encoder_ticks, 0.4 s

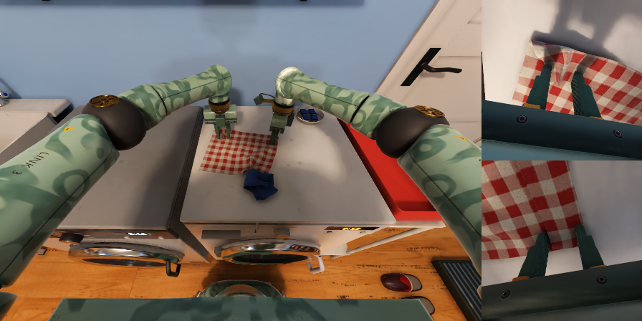R joints 91 17 -87 57 117 -101 -4, 622 -125 865, -1 6 -100, 97 -25 -3, 36. L joints 95 1 -97 38 122 -98 69, 639 68 864, -1 -1 -100, 4 -100 1, 28. Torso joints 269. Base. Head 0 52. Camera 169 0 1297, 62 0 -78, 0 -100 0
3085,2238,1060,2700,3377,899,2008,36,3129,2063,948,2486,3441,936,2838,28,269,0,0,2048,2049,2636

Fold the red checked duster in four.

3084,2224,1064,2665,3378,896,1988,18,3125,2064,948,2486,3439,939,2835,14,268,0,0,2048,2051,2636
